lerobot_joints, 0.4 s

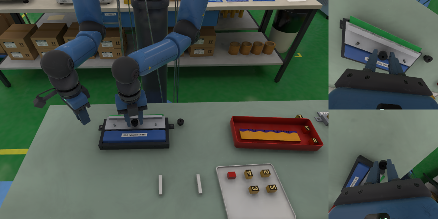R joints 0 1 107 0 -108 -137, 438 -217 88, 0 0 -100, -69 -73 0, 23. L joints -36 13 88 0 -101 50, 432 -41 65, 0 0 -100, -24 97 0, 33. Torso joints 743. Base. Camera 889 68 631, -67 0 -74, 0 100 0
{"right_j1.pos": 0.3, "right_j2.pos": 1.2, "right_j3.pos": 107.3, "right_j4.pos": 0.3, "right_j5.pos": -108.5, "right_j6.pos": -136.9, "right_grip.pos": 25, "left_j1.pos": -35.9, "left_j2.pos": 13.0, "left_j3.pos": 88.3, "left_j4.pos": 0.2, "left_j5.pos": -101.5, "left_j6.pos": 49.9, "left_grip.pos": 35, "t1.pos": 743.3, "forward.pos": 0.0, "left.pos": 0.0, "turn_left.pos": 0.0}

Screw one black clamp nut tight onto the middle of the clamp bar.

{"right_j1.pos": 0.3, "right_j2.pos": 1.2, "right_j3.pos": 107.3, "right_j4.pos": 0.3, "right_j5.pos": -108.5, "right_j6.pos": -136.9, "right_grip.pos": 0, "left_j1.pos": -36.0, "left_j2.pos": 12.9, "left_j3.pos": 88.4, "left_j4.pos": 0.3, "left_j5.pos": -101.2, "left_j6.pos": 103.1, "left_grip.pos": 35, "t1.pos": 743.3, "forward.pos": 0.0, "left.pos": 0.0, "turn_left.pos": 0.0}
